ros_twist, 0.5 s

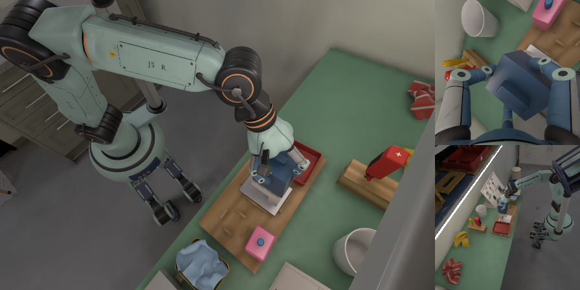R 494 298 252, 47 11 -88, -86 -17 -48, 64, tips 0 -27 144, 42 24 146, -39 22 146. Base. Camera 576 101 722, -44 22 -87, 63 77 -12

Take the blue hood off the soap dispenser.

twist: {linear: {x: 0.002, y: 0.000, z: 0.114}, angular: {x: 0.00, y: 0.00, z: 0.00}}
gripper: {position: 0.050}
thumb: {thumb_x: 0.000, thumb_y: 0.000, thumb_z: 0.000}
index: {index_x: 0.000, index_y: 0.000, index_z: 0.000}
middle: {middle_x: 0.000, middle_y: 0.000, middle_z: 0.000}
cmd_vel: {linear: {x: 0.000, y: 0.000}, angular: {z: 0.000}}
